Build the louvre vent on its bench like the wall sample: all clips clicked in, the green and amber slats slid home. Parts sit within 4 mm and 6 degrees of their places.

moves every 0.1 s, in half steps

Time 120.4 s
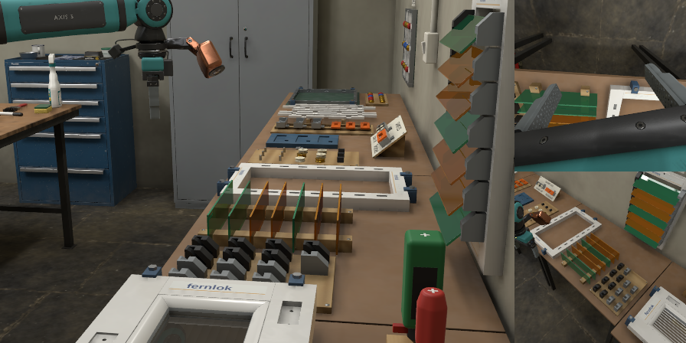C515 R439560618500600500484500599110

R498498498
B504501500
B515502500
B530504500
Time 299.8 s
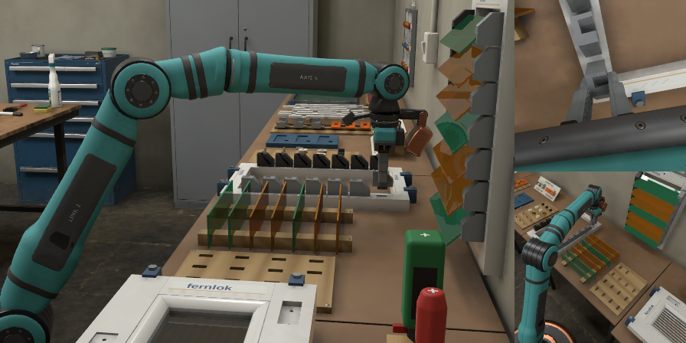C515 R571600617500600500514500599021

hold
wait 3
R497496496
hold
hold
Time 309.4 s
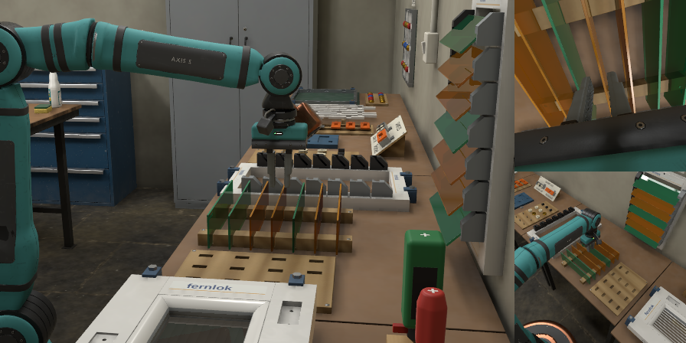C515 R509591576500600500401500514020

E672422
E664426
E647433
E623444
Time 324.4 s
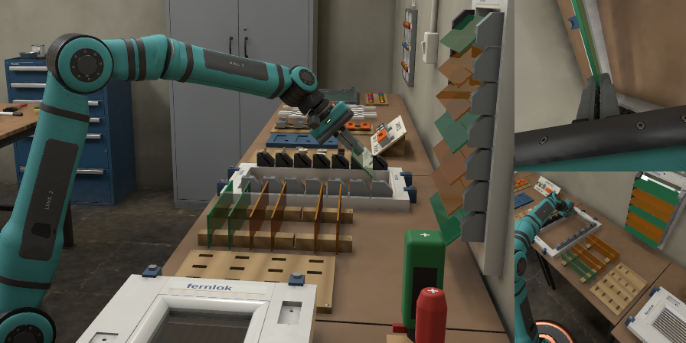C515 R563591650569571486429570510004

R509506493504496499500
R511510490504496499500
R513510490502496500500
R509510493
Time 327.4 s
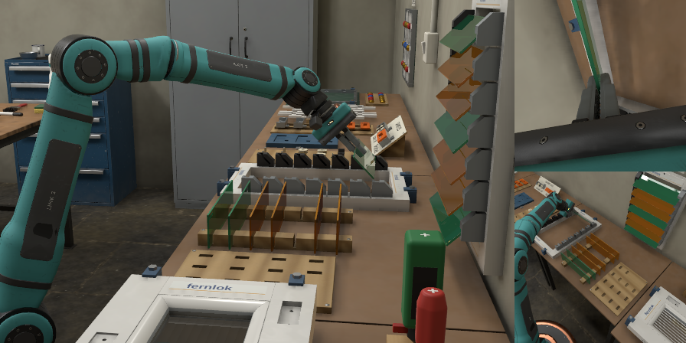C515 R565592649568571483429570511004

R509508494504496497500
R511510494506494499500
R511510492
R507506495504496499500
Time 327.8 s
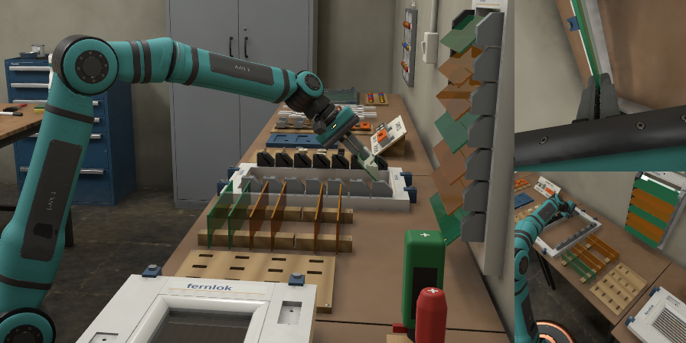C515 R567595648569571487429570511004

hold
hold
hold
R506502497
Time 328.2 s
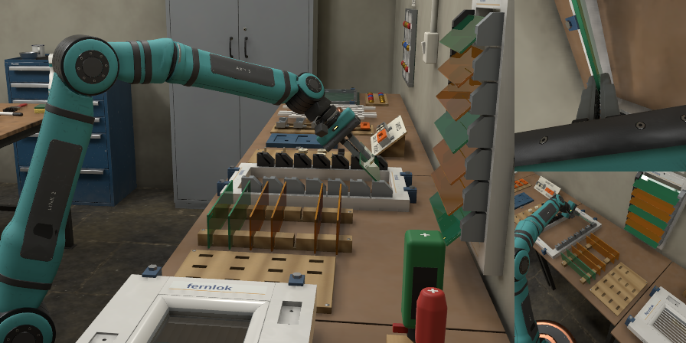C515 R567595648569571488429570510004

R514510496
R521518495
R521520495
R518516495
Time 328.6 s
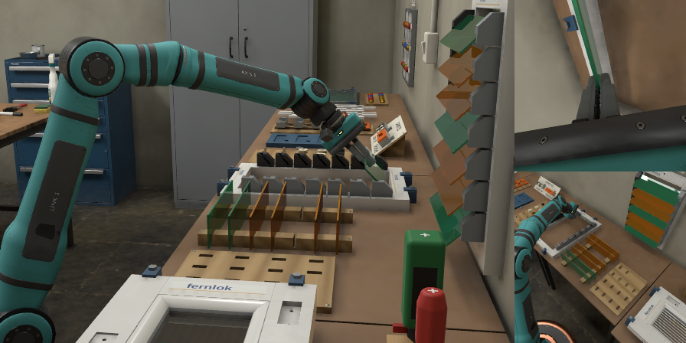C515 R571599648569571488429570510004

R514514496500500500516
hold
R502500498
R496494499
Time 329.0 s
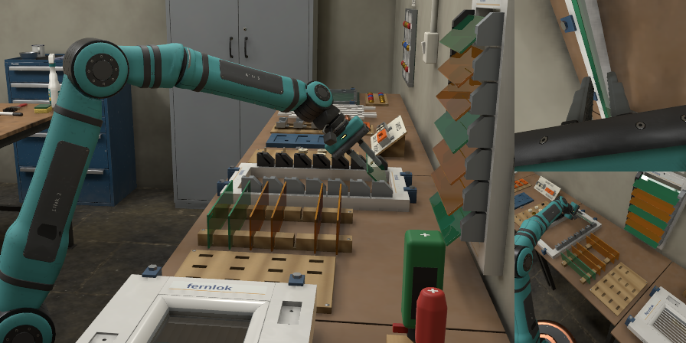C515 R572600647569571488429570510020

R491490497
R490488498
R484482500
R470468502
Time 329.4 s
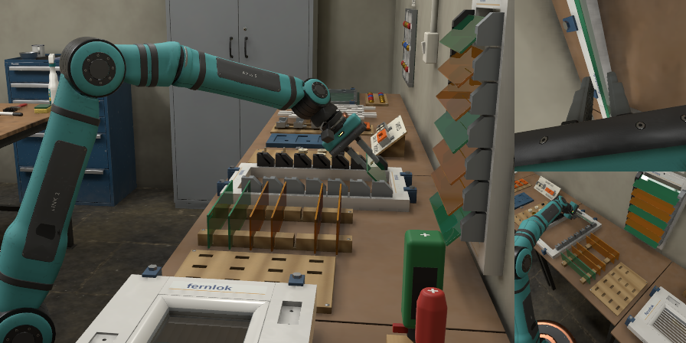C515 R570598648569571488429570510020

R456456501
R449450483501500506500
R450456461502500512500
R457472428505500521500
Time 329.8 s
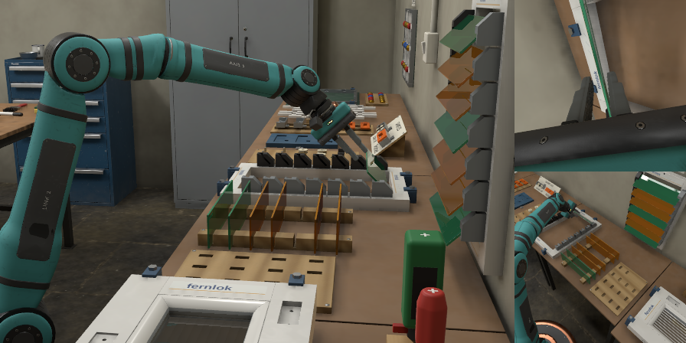C515 R562591644566574488427567510020

R461484401506500527500
R464490382507500533500
R463490376505500536500
R463490374505500536500
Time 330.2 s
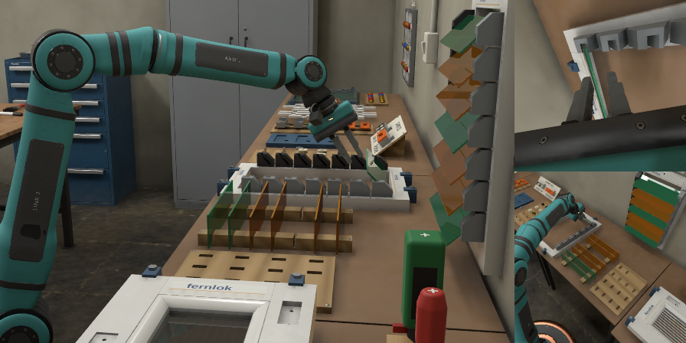C515 R557589627553585491416553512020

R463490372505500536500
R463490372505500538500
R463490372505500538500
R462490374505500538500
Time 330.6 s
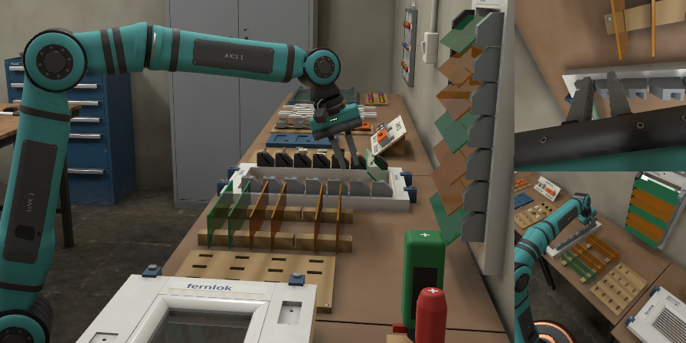C515 R549588602530595495406531513020

R462490372505502536500
R462488374505502536500
R465490378505500536500
R469498395503500532500
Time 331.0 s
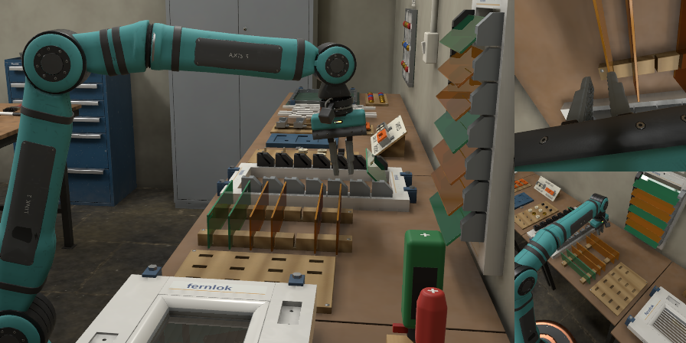C515 R543586580510600500401510514020

R474508417502500526500
R483520448500500516500
R490528473
R495522491
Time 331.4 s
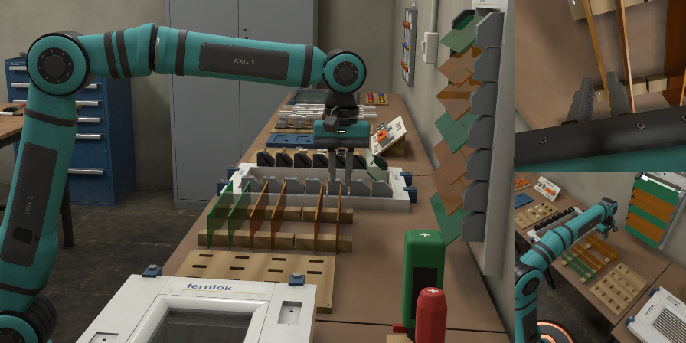C515 R540590571500600500401500514020

hold
hold
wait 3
R498498502
hold
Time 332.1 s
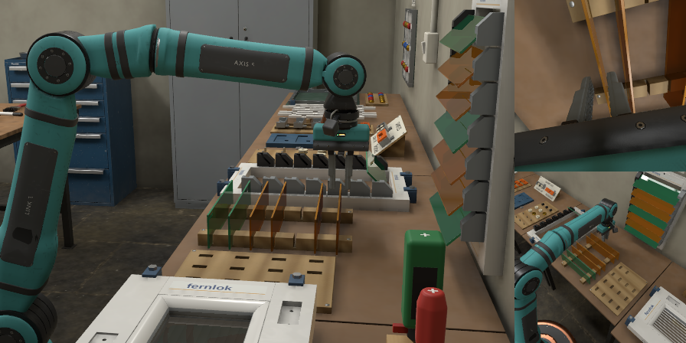C515 R540591571500600500401500514020

hold
hold
R498512502
R498528502
R498548502
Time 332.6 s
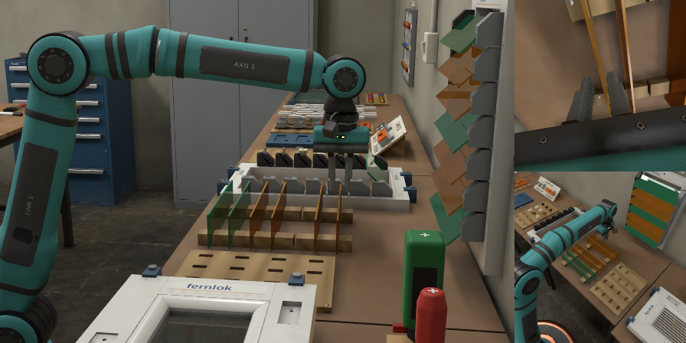C515 R540593571500600500401500514020

R498558500
R498556500
R498544500
R498524500500502500500
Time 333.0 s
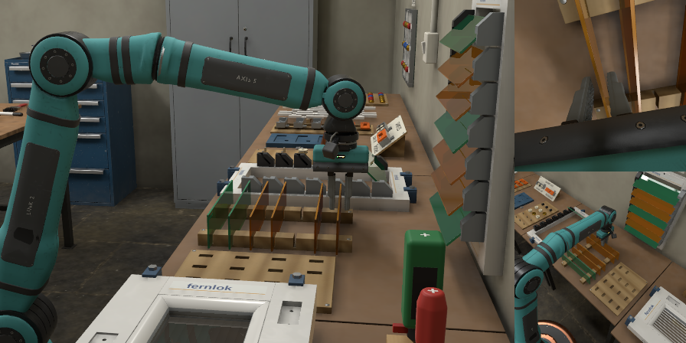C515 R541603571500600500401500514020

hold
R498500500
R498498500500500500480
hold
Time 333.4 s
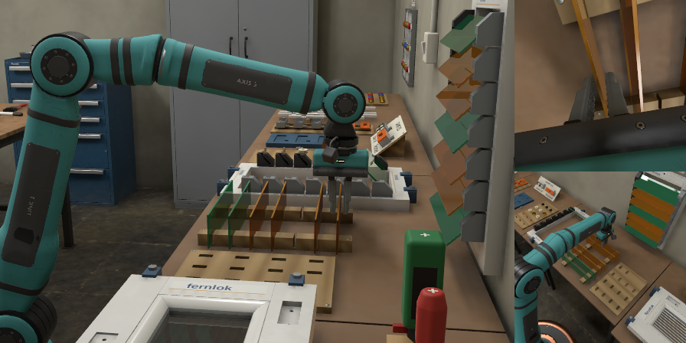C515 R540605571500600500401500515005

hold
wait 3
R498496500
R498488500
R498476500
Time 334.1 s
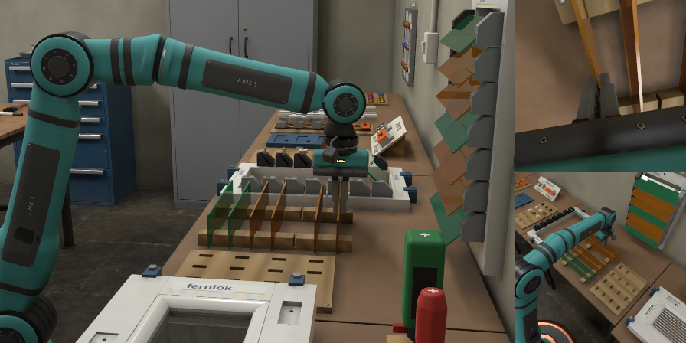C515 R540604571500600500401500514004

R498452500
R498428500
R498404502
R499392506
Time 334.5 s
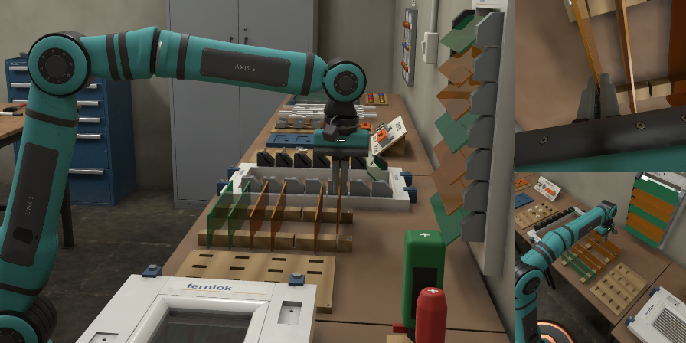C515 R540591571500600500401500515004

R501402522499500494500
R502428544496500488500
R504460578495500479500
R506484606494500471500
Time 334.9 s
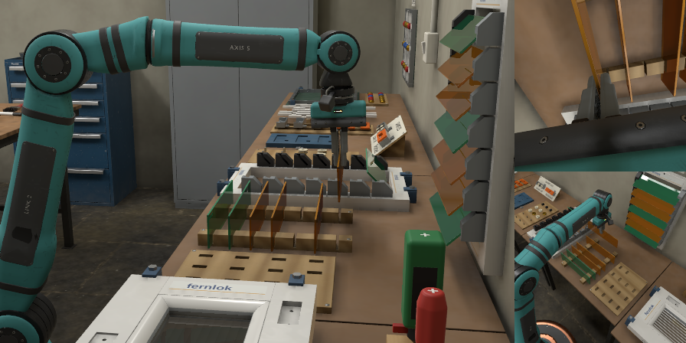C515 R541580580508600498401508515004

R507496624493500465500
R508502630494500462500
R509502634494500462500
R508500632494500462500
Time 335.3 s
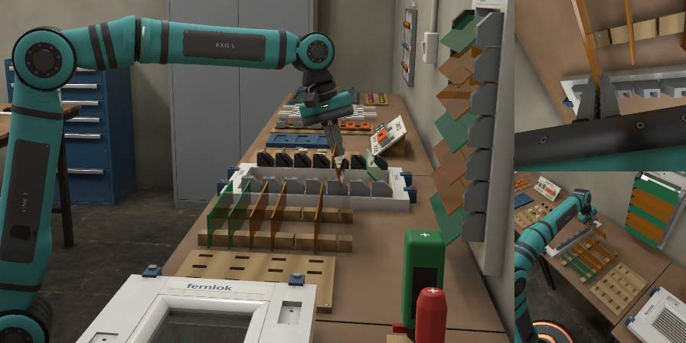C515 R543581603529595493406530514004

R509500632494500462500
R509500632494500462500
R507500633494498462500
R507500633494498462500
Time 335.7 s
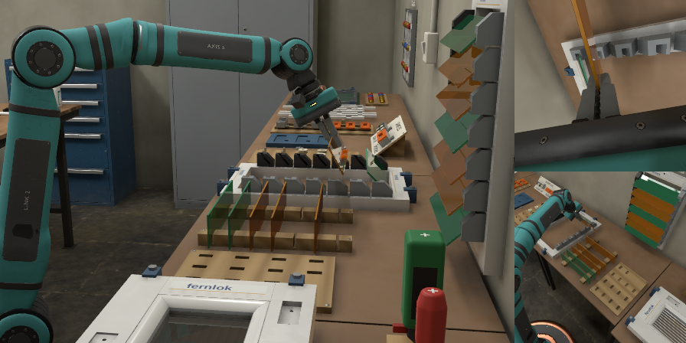C515 R545581626550586489415551513004

R507500631494498462500
R508502626494500462500
R510516604495500468500
R512532577496500476500
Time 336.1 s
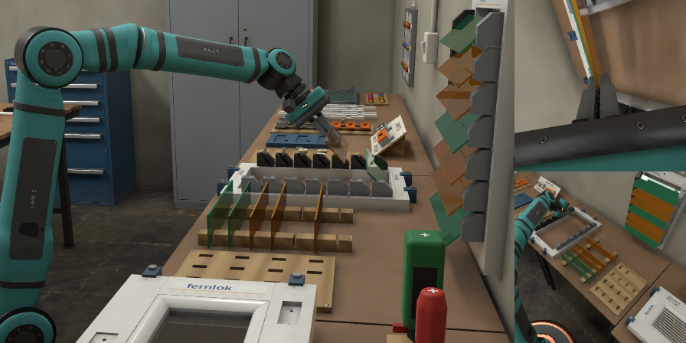C515 R547583647566574485427568511004

R513542543
R511538519
R505522503
hold
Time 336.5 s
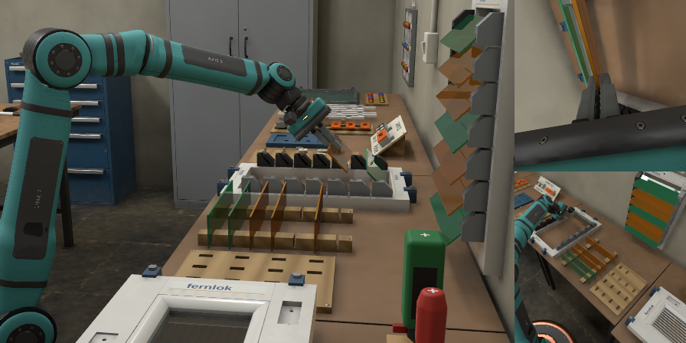C515 R549589651569571485430570510004

R497498496500500498500
hold
R498498498
hold
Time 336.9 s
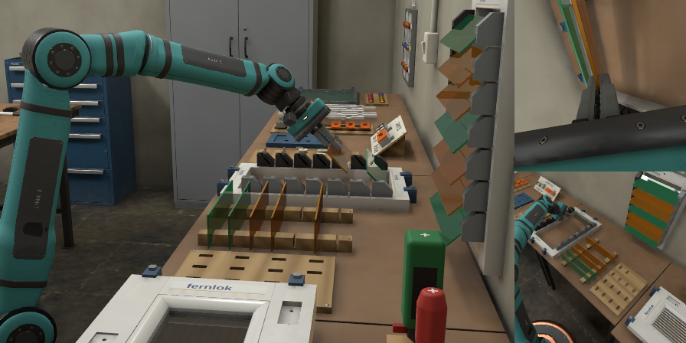C515 R549590651569571485430571510004

R500498498
R504502497
R508506497
R510508496
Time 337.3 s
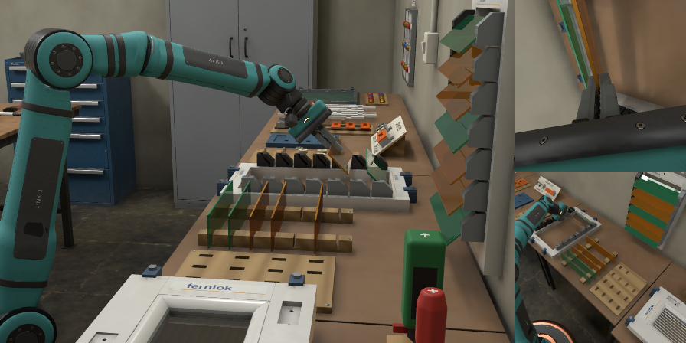C515 R550591651569571485430571510004

R510506496
R508504499
R505502503
R505502503
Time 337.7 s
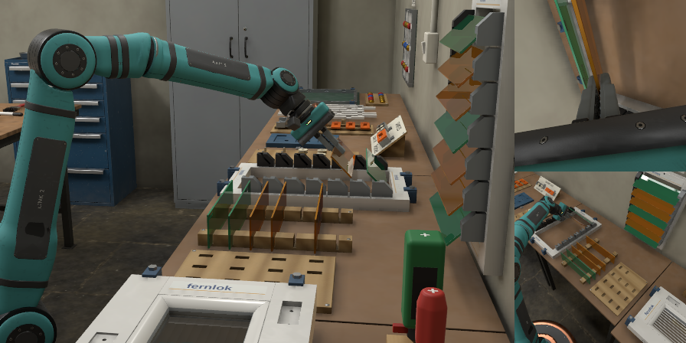C515 R551592651569571485430571510004

R504502501
R508506499502498500500
R510508496504496499500
R511510494506496499500
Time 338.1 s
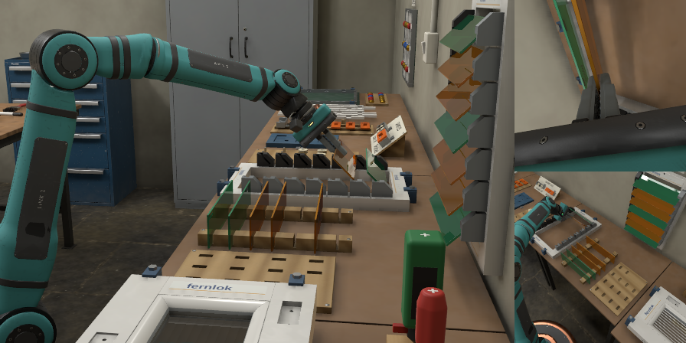C515 R553593651569571487430571510004

R511512494506496497500
R509508495
R504502497502498500500
hold
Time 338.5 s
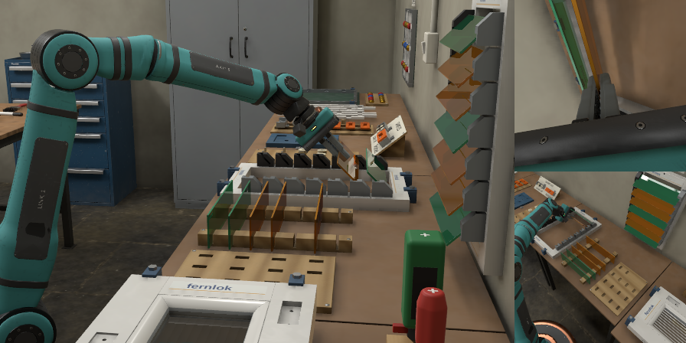C515 R554595651570571489430571510004

hold
hold
R506504497
R514512496
R519520495
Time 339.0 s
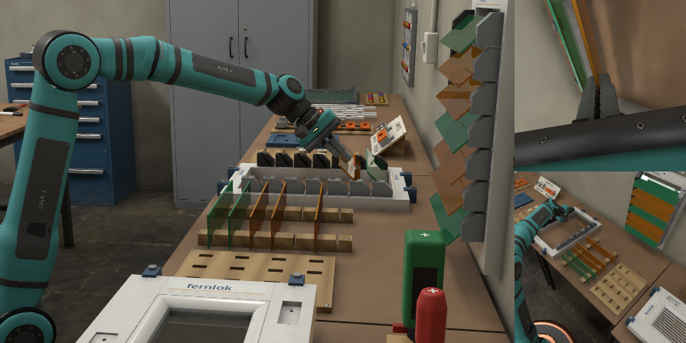C515 R556597650570571489430571510004

R521520495
R518516497
R514512498500500500516
hold
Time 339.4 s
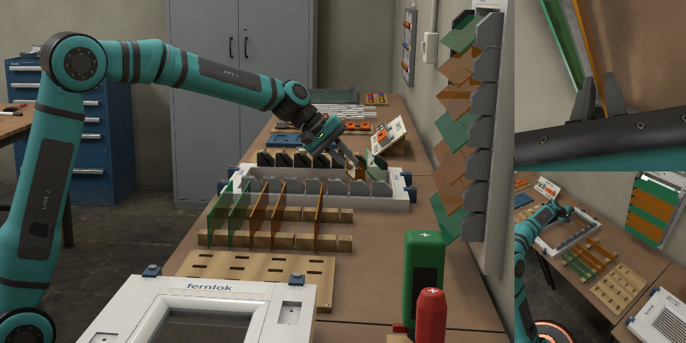C515 R559600650570571489430571510020

R500500498
R495496497
R493492497
R490488499
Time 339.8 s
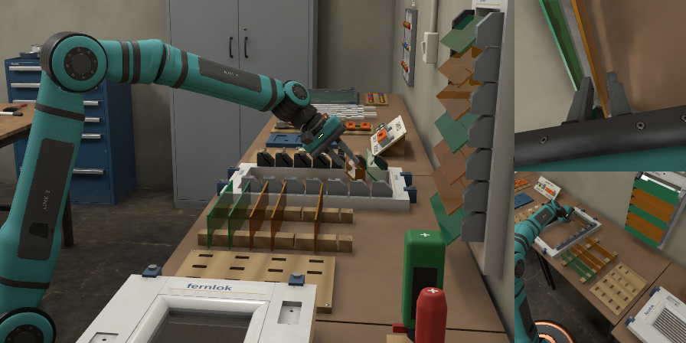C515 R559600650570571489430571510020

R484480500
R468466503
R456454500
R449452485501500506500
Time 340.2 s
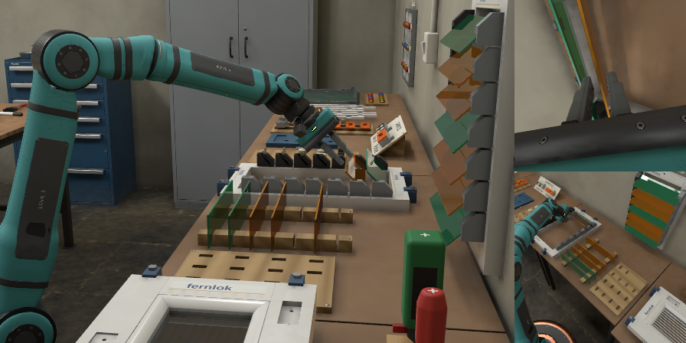C515 R553594651570571489430571510020

R452458461502500512500
R461472427503500522500
R465482400506500527500
R469490381507500533500
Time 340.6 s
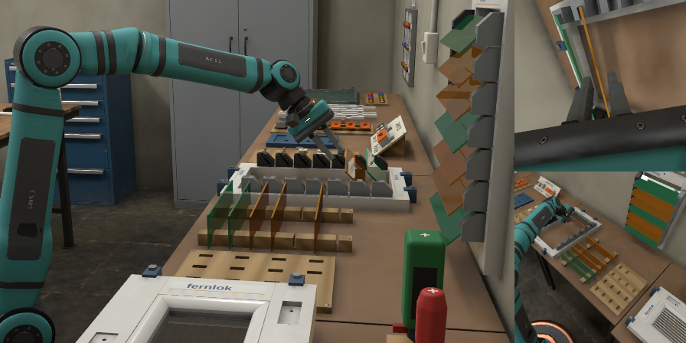C515 R546590638560579491422561511020

R467492373505500536500
R467492371506500538500
R467490371505500538500
R467490371505500538500
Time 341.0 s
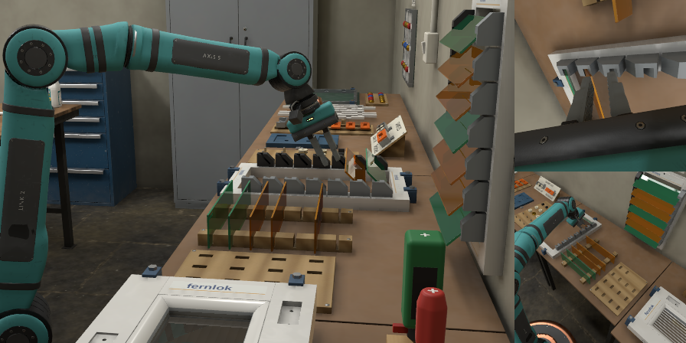C515 R541589615541591494410542513020

R468490371505500538500
R465490370503502538500
R466488369505502538500
R466488371503502536500
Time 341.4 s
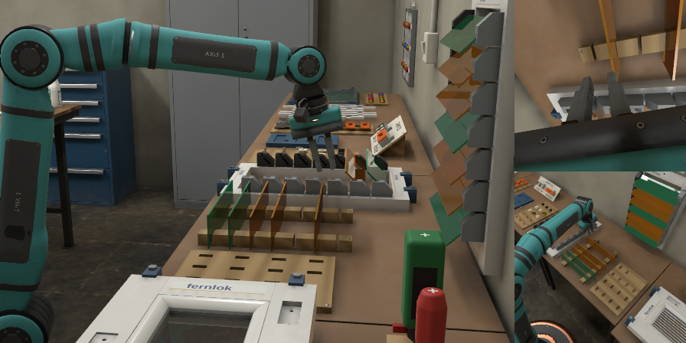C515 R535587593520598498403520514020

R468490377503500536500
R473498395503500532500
R478508416502500526500
R484520446500502516500
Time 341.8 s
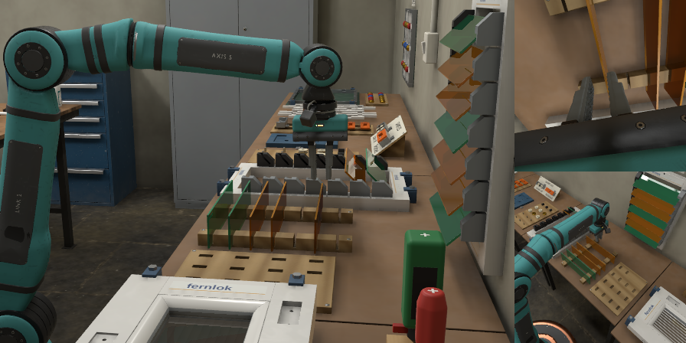C515 R531588575502600500401502514020

R490526471
R495522491
R498512498
hold
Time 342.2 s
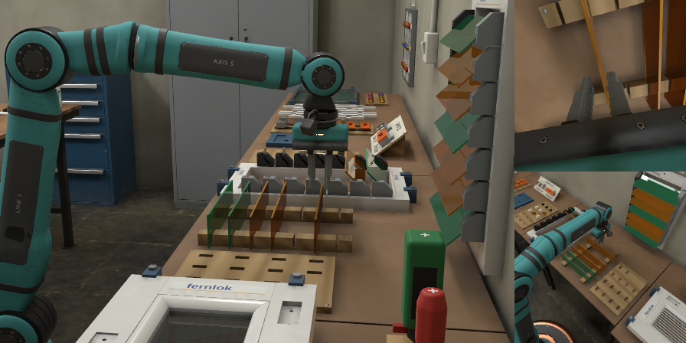C515 R530591573500600500401500515020

hold
R498512500
R498528500
R498548500
R498558500
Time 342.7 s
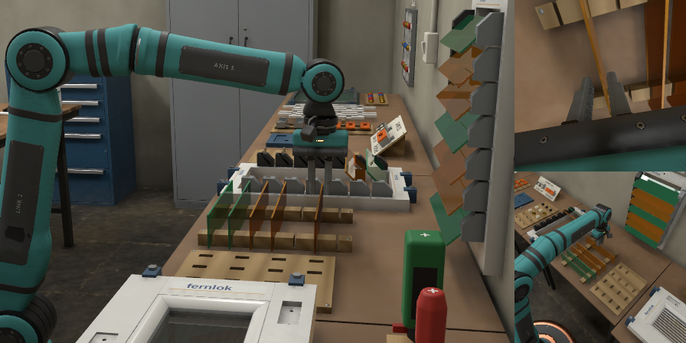C515 R530595573500600500401500515020

R498556500
R498546500
R498526500
hold
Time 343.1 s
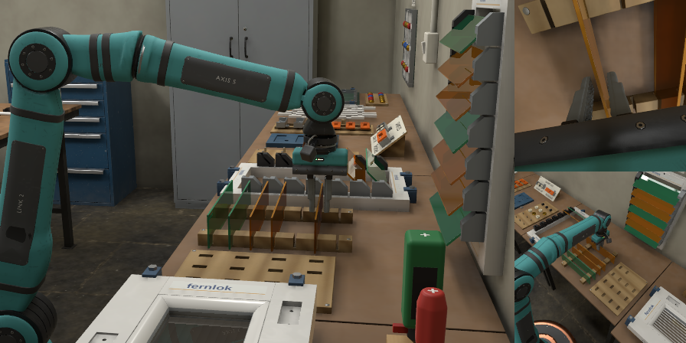C515 R530604573500600500401500515020

hold
R498498500500500500480
hold
R498498500
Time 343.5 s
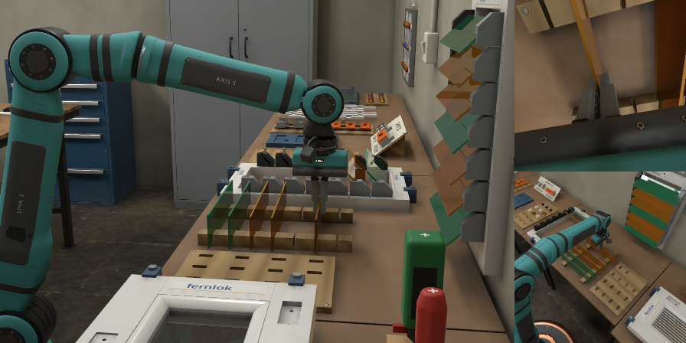C515 R530605573500600500401500515004

hold
R498498500500500500500
hold
R498496500
R498488500
R498476500
R498452500
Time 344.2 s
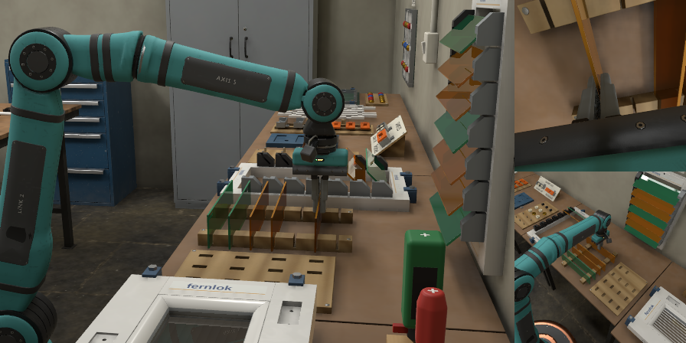C515 R530604573500600500401500514004

R498428500
R498402500
R499390504
R499402522499500494500
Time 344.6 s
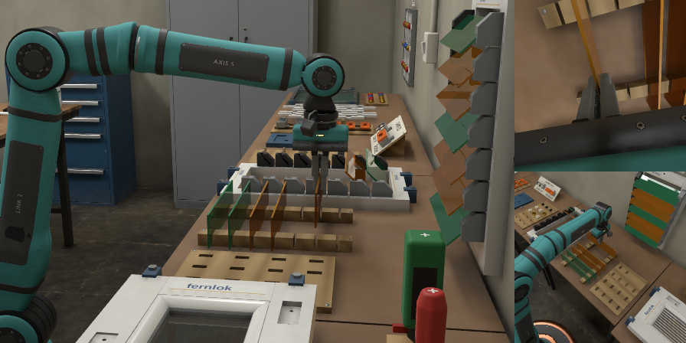C515 R530589573500600500401500515004

R501428546496500488500
R502462581495500479500
R503482605494500471500
R504496623495500464500
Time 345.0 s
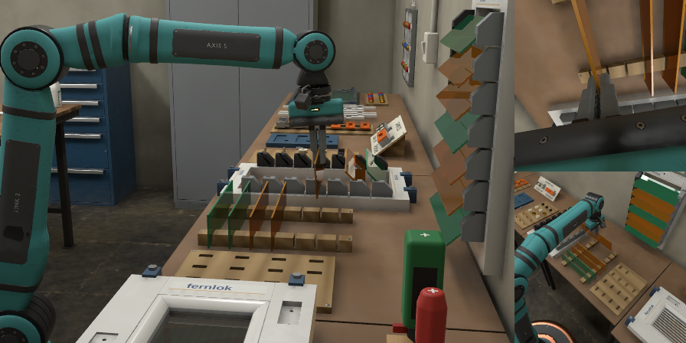C515 R531580582508600497401508515004

R504502631494500462500
R504502633494500462500
R504504633494500462500
R505502633494500462500
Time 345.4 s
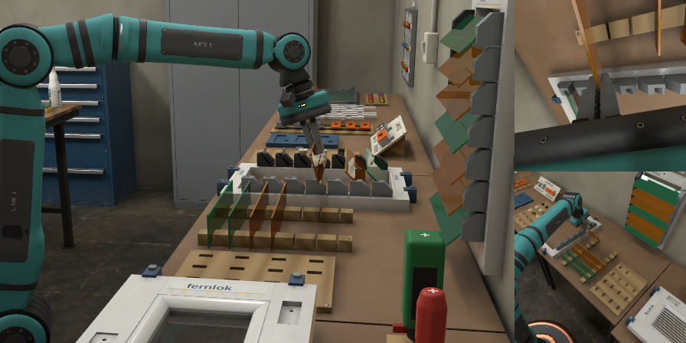C515 R532581607532594492407533514004

R503502633494500462500
R503500633494498462500
R503500631494498462500
R505500631494500462500
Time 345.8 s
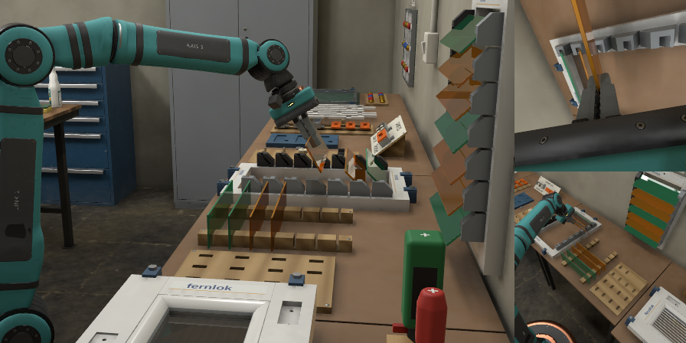C515 R533581631552584488416553512004

R503502625494500464500
R506516604495500470500
R508530578496498476500
R511542543
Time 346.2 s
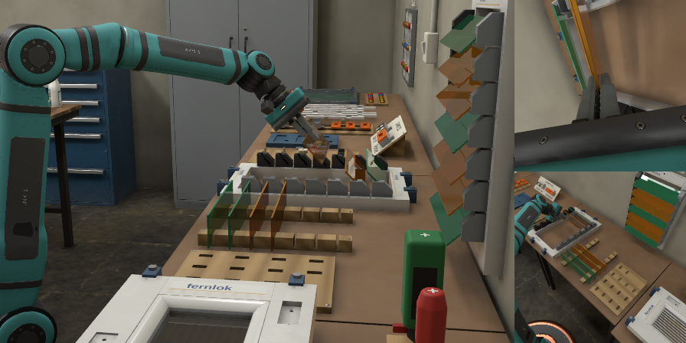C515 R534584650567573485428568510004

R509538519
R505524503500500498500
R502510498
hold
